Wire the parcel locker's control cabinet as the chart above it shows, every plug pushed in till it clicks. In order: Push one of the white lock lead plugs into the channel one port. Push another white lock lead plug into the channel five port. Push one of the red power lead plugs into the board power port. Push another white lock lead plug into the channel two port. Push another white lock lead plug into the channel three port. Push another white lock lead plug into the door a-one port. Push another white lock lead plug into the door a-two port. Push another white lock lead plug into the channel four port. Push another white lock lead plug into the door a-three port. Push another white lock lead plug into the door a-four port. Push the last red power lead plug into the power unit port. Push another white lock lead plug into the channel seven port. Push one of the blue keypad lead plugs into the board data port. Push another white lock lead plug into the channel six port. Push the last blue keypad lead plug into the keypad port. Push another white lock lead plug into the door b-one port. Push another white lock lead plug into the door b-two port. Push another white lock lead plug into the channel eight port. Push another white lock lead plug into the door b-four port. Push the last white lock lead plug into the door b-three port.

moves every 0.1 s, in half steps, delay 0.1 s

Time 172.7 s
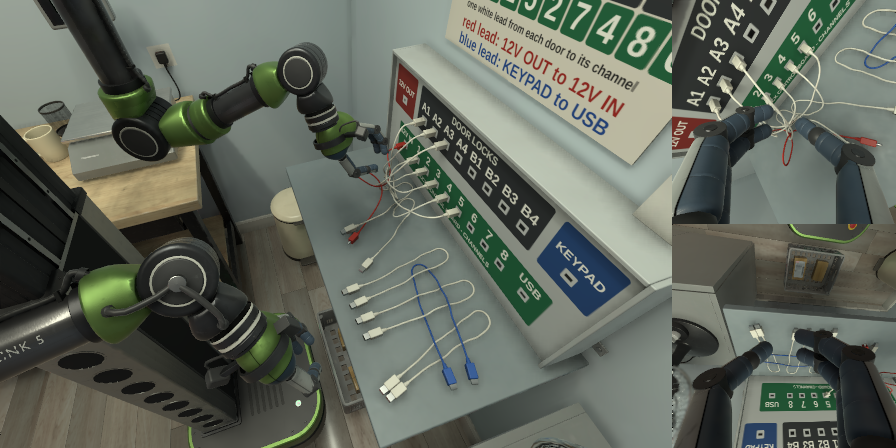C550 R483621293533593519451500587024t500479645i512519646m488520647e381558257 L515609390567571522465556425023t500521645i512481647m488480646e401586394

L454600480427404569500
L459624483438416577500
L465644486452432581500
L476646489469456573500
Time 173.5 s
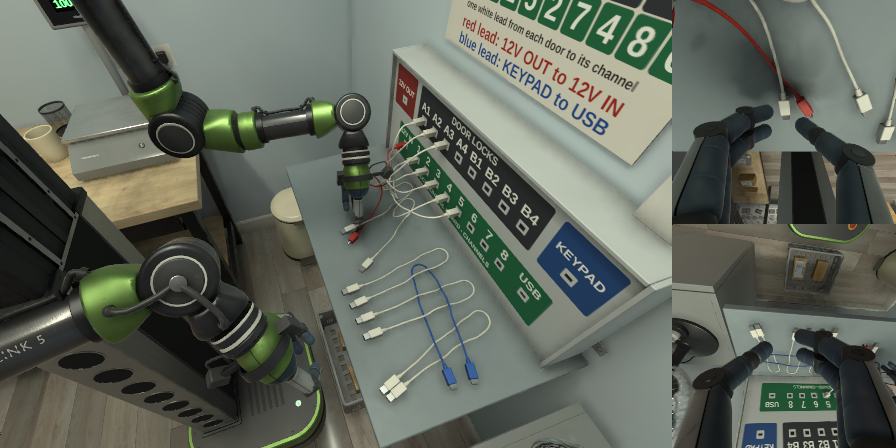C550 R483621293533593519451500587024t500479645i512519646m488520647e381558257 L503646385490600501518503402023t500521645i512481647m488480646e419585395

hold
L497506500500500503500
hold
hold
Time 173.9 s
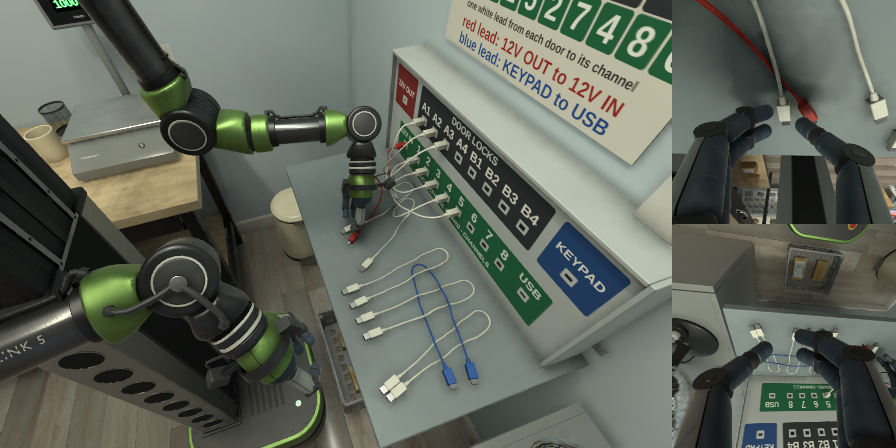C550 R483621293533593519451500587024t500479645i512519646m488520647e381558257 L502651385483598500518503402023t500521645i512481647m488480646e424584396

hold
L496502504502494496500t500498500i500501500m500501500
L494504508503488492500t500494498i500504499m500504499
L488506514503480486500t500498500i500502500m500501500
L488506517503476483500t500501500i500501500m500501500
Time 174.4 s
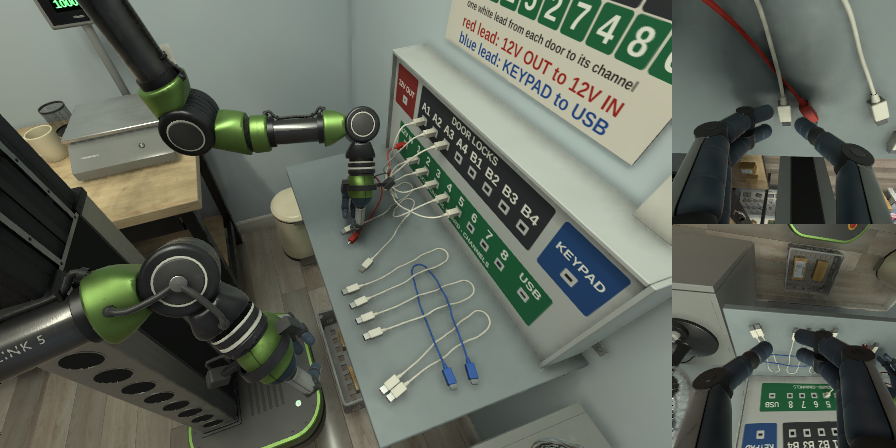C550 R483621293532593519451500587024t500479645i512519646m488520647e381558257 L502651386484599500520504402021t500519645i512481646m488481646e422584396

L485508517503474483500t500502501
L488508514503478486500i500499500
L493510510502484490500
L498512504
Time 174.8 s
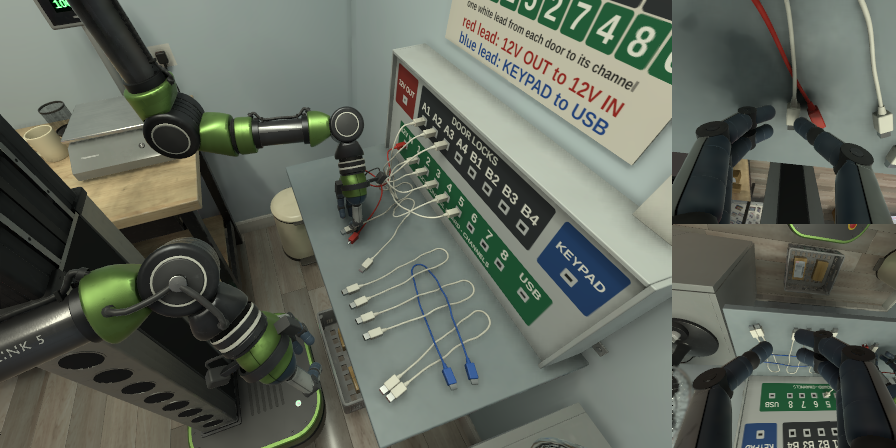C550 R483621293533593519451500587024t500479645i512519646m488520647e381558257 L500653388493600501534503406020t500519645i512482646m488482646e413585395

L501510499
L502506493
L502504490
L503504489
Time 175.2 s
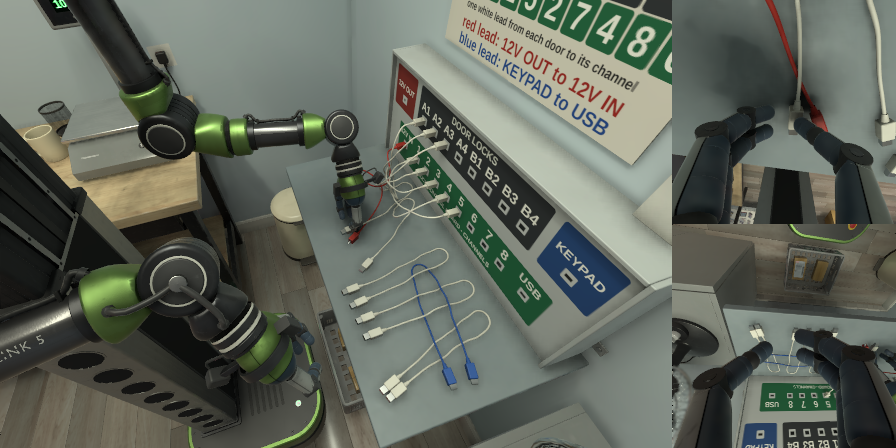C550 R483621293533593519451500587024t500479645i512519646m488520647e381558257 L501654388495600501536503407020t500519645i512482646m488482646e413586395

L505508490
L505510490
L504514493
L503518494t500501500
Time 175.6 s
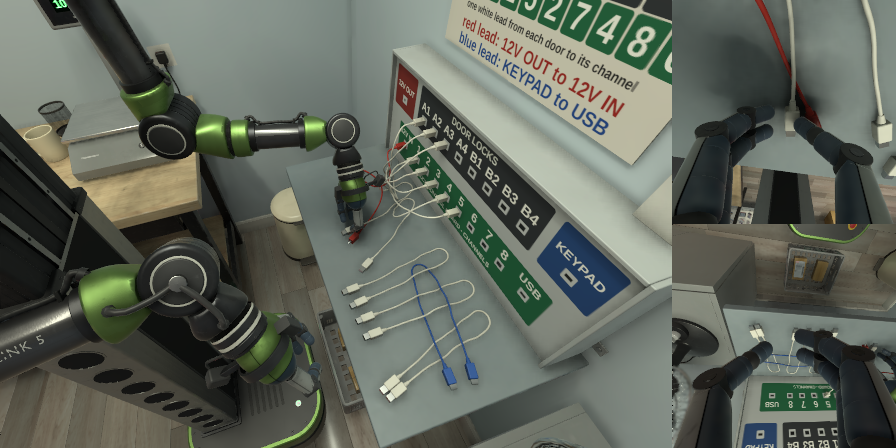C550 R483621293533593519451500587024t500479645i512519646m488520647e381558257 L502655387495600501536503407019t500518645i512482646m488482646e414585395

L502520496
L502522496t500504501
Lt500506502
Lt500506503
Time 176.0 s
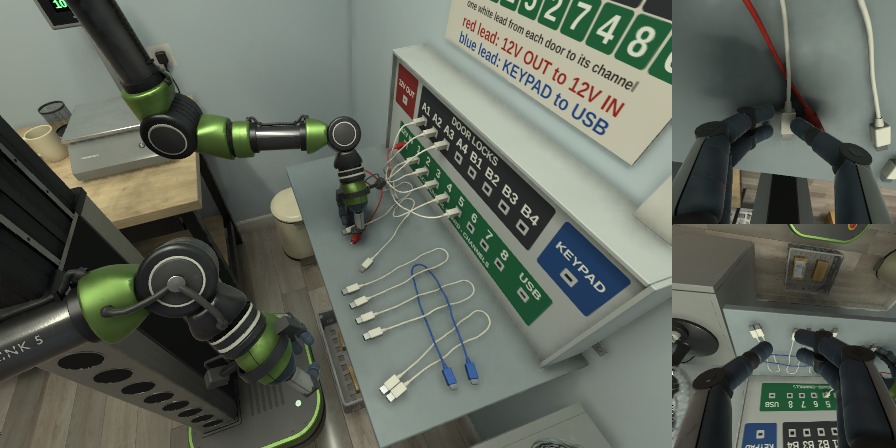C550 R482621293533593519451500587024t500479645i512519646m488520647e381558257 L502657385495600500536502407018t500517644i512482646m488482646e415585395

Lt500504502
Lt500501501
hold
hold
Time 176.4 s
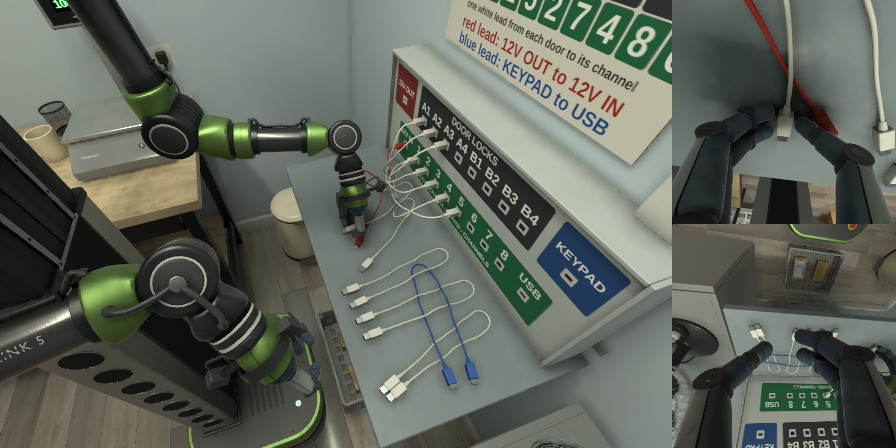C550 R483621293533593519451500587024t500479645i512519646m488520647e381558257 L502658386495600500536502407021t500520646i512482646m488482646e415585395

hold
L501500501
L503498503
hold
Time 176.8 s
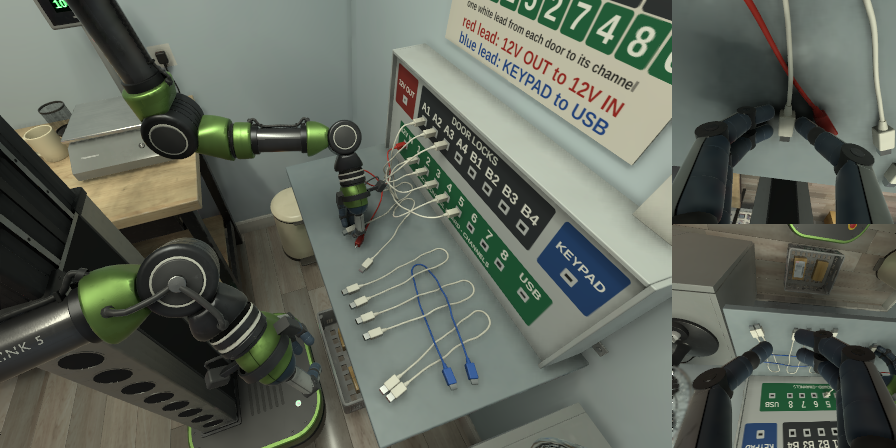C550 R483621293533593519451500587024t500479645i512519646m488520647e381558257 L502658385495600500536502407021t500520646i512482646m488482646e415585395

L504498504t500500501
L503502503
L501504501t500499500
L500506500
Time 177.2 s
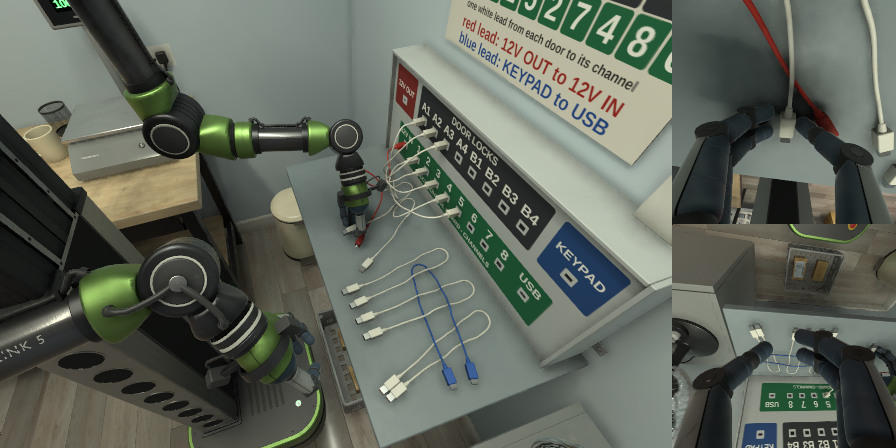C550 R483621293533593519451500587024t500479645i512519646m488520647e381558257 L503658386495600501536502407021t500520646i512482646m488482646e415585395

hold
hold
hold
Lt500494500i500504500m500504500
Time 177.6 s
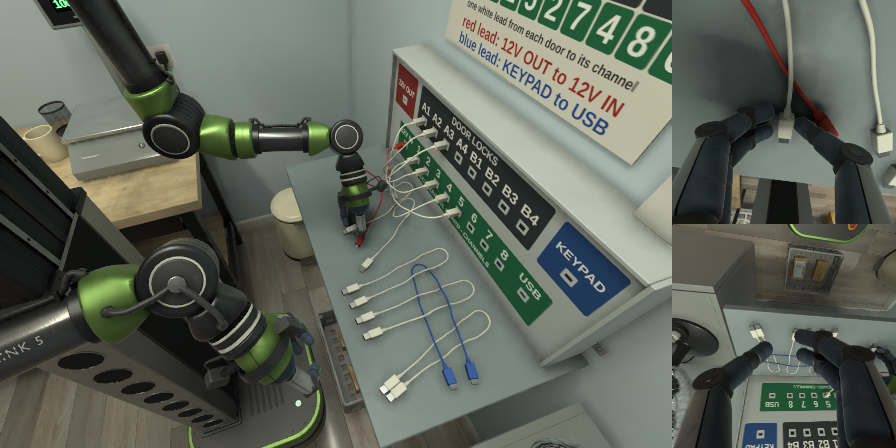C550 R483621293533593519451500587024t500479645i512519646m488520647e381558257 L503658386495600500536502407020t500519646i512482646m488482646e415585395

hold
Li500504500m500504500
Li500505500m500504500
Lt500496498i500502499m500502499
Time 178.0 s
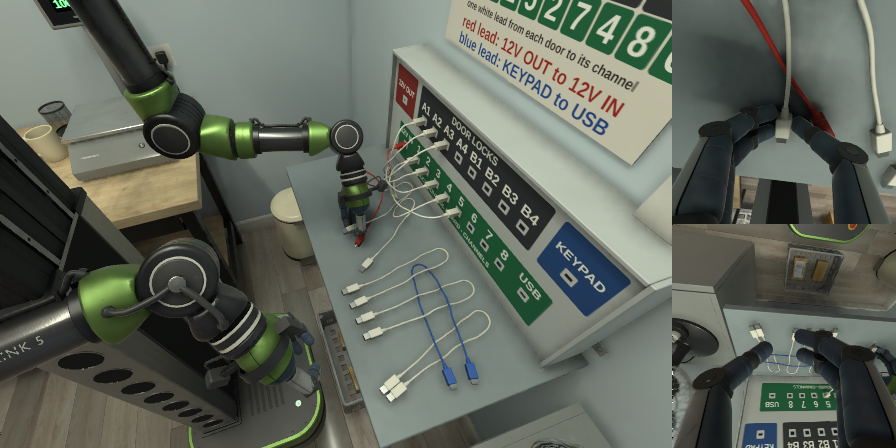C550 R483621293533593519451500587024t500479645i512519646m488520647e381558257 L503658386495600500536502407014t500515646i512485647m488484647e415585395

Lt500490495i500507497m500507497
Lt500484492i500511495m500511495
Lt500483492i500512495m500512495
Lt500484493
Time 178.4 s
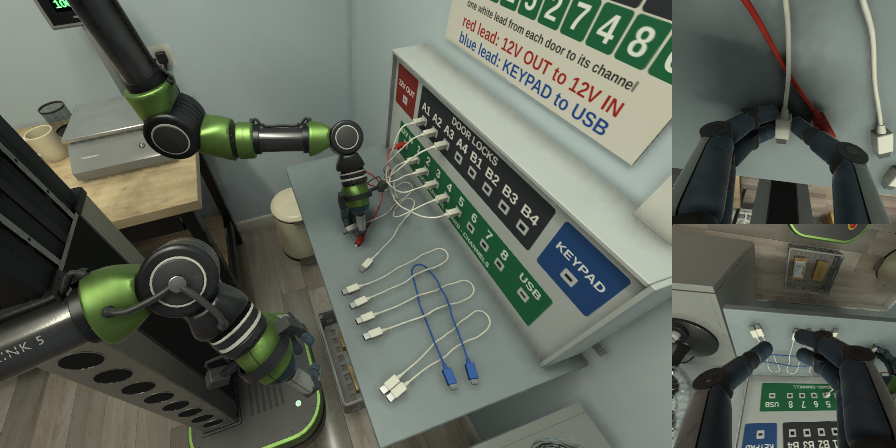C550 R483621293533593519451500587024t500479645i512519646m488520647e381558257 L503658386495600500536502407011t500514644i512486646m488485646e415585395

Lt500485494
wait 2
L499494501500500497500
L497480500502500493500
L499454501502500484500
L500426500502500476500
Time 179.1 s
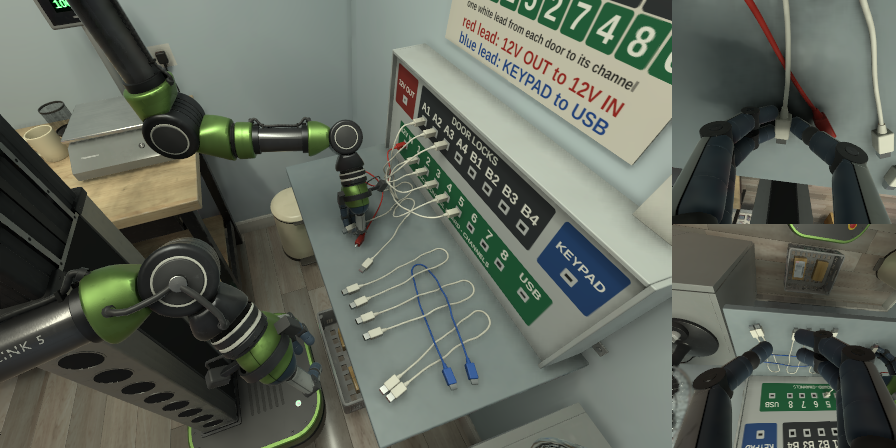C550 R483621293533593519451500587024t500479645i512519646m488520647e381558257 L503658386496600501536502407010t500513644i512486646m488485646e415585395

L506394500508508465500
L513366499517522451500
L523356498533542442500
L528362498550564439500
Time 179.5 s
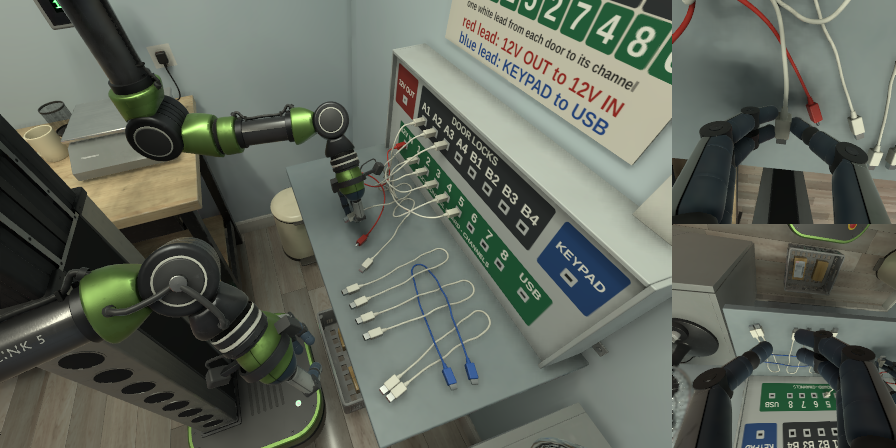C550 R483621293533593519451500587024t500479645i512519646m488520647e381558257 L505644386513599504533500406010t500513644i512486646m488485646e406586394

L533382497563580441500
L535404497572590448500
L535422497578594454500
L535434500582596461500
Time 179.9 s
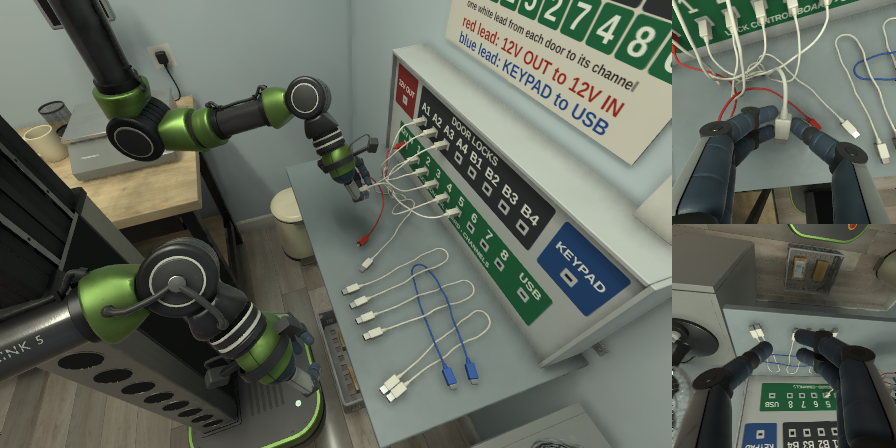C550 R483621293533593519451500587024t500479645i512519646m488520647e381558257 L510624386548585520499524403010t500513644i512486646m488485646e398585394

L535446500584598467500
L535452500586598474500
L537458501587598481500
L537462501588598489500
